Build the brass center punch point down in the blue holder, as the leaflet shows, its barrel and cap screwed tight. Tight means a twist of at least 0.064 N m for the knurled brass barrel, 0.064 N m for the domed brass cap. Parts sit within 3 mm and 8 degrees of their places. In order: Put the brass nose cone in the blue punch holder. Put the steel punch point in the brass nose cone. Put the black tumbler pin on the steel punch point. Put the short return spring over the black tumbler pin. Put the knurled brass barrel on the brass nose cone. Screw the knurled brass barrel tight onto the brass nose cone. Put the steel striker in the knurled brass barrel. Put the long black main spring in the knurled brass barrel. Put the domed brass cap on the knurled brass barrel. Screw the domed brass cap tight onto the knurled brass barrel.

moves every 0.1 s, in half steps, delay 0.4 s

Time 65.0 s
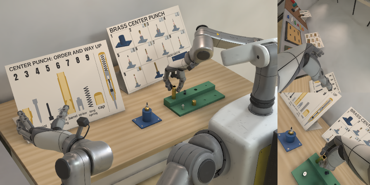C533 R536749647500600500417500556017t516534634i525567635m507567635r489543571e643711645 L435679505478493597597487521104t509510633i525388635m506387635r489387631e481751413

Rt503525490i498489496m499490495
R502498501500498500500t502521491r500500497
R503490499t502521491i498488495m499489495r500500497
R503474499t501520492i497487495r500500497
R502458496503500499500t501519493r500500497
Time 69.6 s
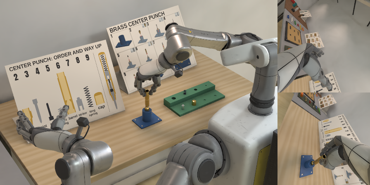C533 R508734615498597522400498500007t517539633i525563635m506562634r489547560e608703645 L434679505478493597597487521104t509510633i525388635m506387635r489387631e481751413

R503500488504500502500t497515494i498491496m500494497
R502500490506500500500t497514495i498491497
R502502494506500500500t497514495i498492497
Rt497514495
R503500503t497515495i498491497e498508499
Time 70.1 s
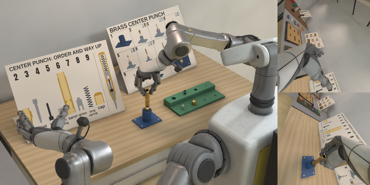C533 R508734616498599512400498500007t517539633i526563635m506562634r489547560e610705646 L435679505478493597597487521104t509510633i525388635m506387635r489387631e481751413

R503498508496500498500t497514495e502512501
R504498512489500500500t497514495
R505498515485500500500t497514495m500495498
R504500517480500500500t496514495
R503500514480500500500t496514495i498492497
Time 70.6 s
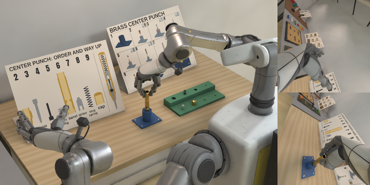C533 R508734615497599515400497500007t517539633i526563635m506562634r489547560e609705646 L434679505478493597597487521104t509510633i525388635m506387635r489387631e481751413

R502504510487500501500t496514495
R503502503493500501500t496513495
Rt496513496
Rt496513495
Rt496514495
